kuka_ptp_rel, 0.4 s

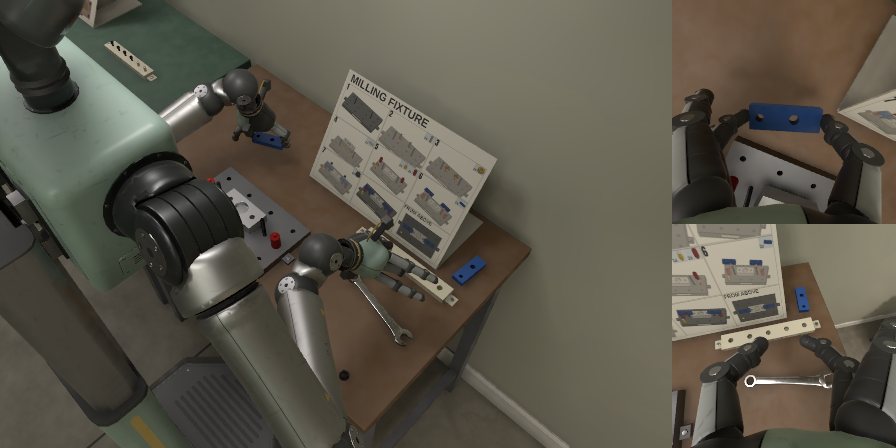R joints -12 54 -42 136 51 -61 112, 450 -291 172, 75 -14 -64, -15 -99 5, 36, tips 0 -28 145, 23 103 129, 0 26 147, -23 103 129. L joints 4 6 -8 109 -23 -95 145, 525 201 100, 30 10 -95, 39 -92 3, 80, tips 0 51 145, 23 -83 143, 0 -46 147, -23 -83 143. Torso joints 935. Base. Camera -94 -662 1158, 42 42 -81, 71 -71 0

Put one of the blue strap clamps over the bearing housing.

R: PTP_REL {A1 0.09, A2 -0.05, A3 0.02, A4 -0.14, A5 -0.24, A6 -0.03, A7 0.19}
R: GRIP(35.7)
L: PTP_REL {A1 -16.47, A2 -3.93, A3 4.18, A4 19.81, A5 -4.89, A6 -3.19, A7 -8.03}
L: GRIP(64.7)
